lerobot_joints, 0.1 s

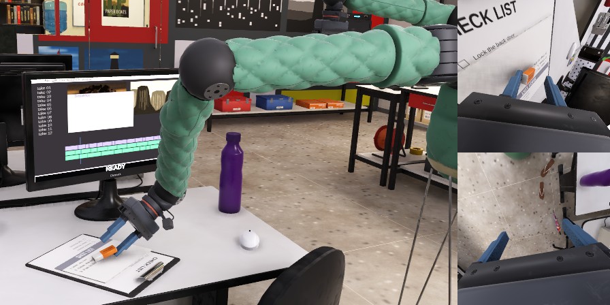R joints 99 24 -84 103 100 -97 80, 702 58 1245, 0 0 -100, 0 100 0, 110. L joints 76 87 -122 99 31 -79 50, 449 889 783, -11 80 -59, -8 59 81, 46. Torso joints 755. Camera -815 1244 1377, 85 -46 -25, -46 -89 5
{"right_j1.pos": 99.0, "right_j2.pos": 24.0, "right_j3.pos": -84.0, "right_j4.pos": 103.3, "right_j5.pos": 100.0, "right_j6.pos": -97.3, "right_j7.pos": 80.4, "right_grip.pos": 100, "left_j1.pos": 76.1, "left_j2.pos": 87.3, "left_j3.pos": -122.1, "left_j4.pos": 99.1, "left_j5.pos": 31.1, "left_j6.pos": -79.3, "left_j7.pos": 49.5, "left_grip.pos": 41, "t1.pos": 754.8}

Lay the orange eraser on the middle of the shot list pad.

{"right_j1.pos": 99.0, "right_j2.pos": 24.1, "right_j3.pos": -84.0, "right_j4.pos": 103.4, "right_j5.pos": 100.0, "right_j6.pos": -97.3, "right_j7.pos": 80.4, "right_grip.pos": 100, "left_j1.pos": 76.8, "left_j2.pos": 89.4, "left_j3.pos": -120.3, "left_j4.pos": 100.2, "left_j5.pos": 36.3, "left_j6.pos": -74.3, "left_j7.pos": 45.9, "left_grip.pos": 41, "t1.pos": 754.7}
